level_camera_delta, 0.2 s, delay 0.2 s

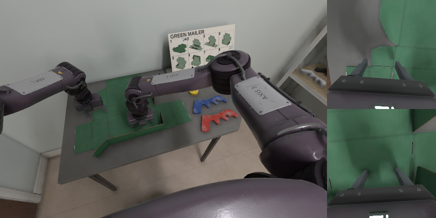R -109 633 389, -6 98 20, 95 0 31, 80. L -347 613 443, 2 100 10, 95 -5 30, 80. Base. Head -17 53. Camera 650, 0 80 60, 100 0 0

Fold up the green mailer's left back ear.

R500512500500500500501 L502519500500500500500 B500500500
